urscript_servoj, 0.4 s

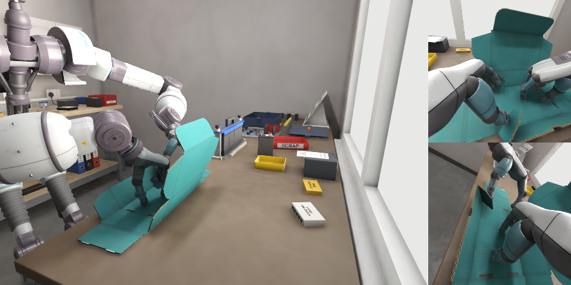R joints 77 29 -66 97 74 -63 -26, 665 68 23, 1 1 -100, 14 99 1, 30, tips 21 23 153, 22 92 155, 9 54 93. L joints 63 69 -67 122 21 -33 103, 643 196 54, 18 -61 -77, -98 -21 -7, 80, tips 20 -8 153, 30 -108 154, 6 -109 154. Torso joints 471. Base. Camera 1187 -389 364, -53 81 -26, 83 55 0
servoj([1.3431, 0.5004, -1.1482, 1.6908, 1.2848, -1.0982, -0.4452]) # right
rq_move(191) # right
set_thumb([0.021, 0.023, 0.153]) # right
set_index([0.022, 0.092, 0.155]) # right
set_middle([0.009, 0.054, 0.093]) # right
servoj([1.1041, 1.2004, -1.1661, 2.1315, 0.3697, -0.5815, 1.7955]) # left
rq_move(84) # left
set_thumb([0.020, -0.008, 0.153]) # left
set_index([0.030, -0.108, 0.154]) # left
set_middle([0.006, -0.109, 0.154]) # left
set_torso([0.471])
set_base([0.000, 0.000, 0.0000])

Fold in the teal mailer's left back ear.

servoj([1.3311, 0.4946, -1.1573, 1.6696, 1.2769, -1.0866, -0.4578]) # right
rq_move(183) # right
set_thumb([0.022, 0.024, 0.153]) # right
set_index([0.021, 0.101, 0.155]) # right
servoj([1.0969, 1.3053, -1.1633, 2.1103, 0.4547, -0.4388, 1.7313]) # left
rq_move(87) # left
set_thumb([0.022, -0.009, 0.153]) # left
set_index([0.030, -0.106, 0.154]) # left
set_middle([0.006, -0.108, 0.154]) # left
set_torso([0.470])
set_base([0.000, 0.000, 0.0003])
